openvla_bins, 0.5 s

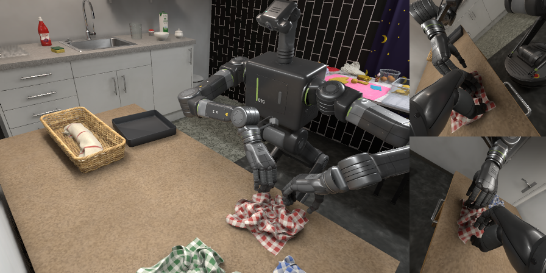R 186 152 834, 1 92 39, 38 35 -85, 21, tips 15 30 124, 21 65 125, 4 67 125, -13 69 121, -28 70 110. L 286 200 776, -5 86 51, 67 41 -62, 40, tips 15 -20 124, 21 -75 125, 4 -74 125, -12 -75 122, -28 -77 109. Base. Camera 603, 4 -87 -50

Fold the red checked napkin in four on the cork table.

129 144 136 135 121 127 72 128 128 128 128 128 128 128 128 128 128 128 128 128 128 128 128 141 137 128 128 128 105 128 128 128 128 128 128 128 128 128 128 128 128 128 128 128 128 128 128
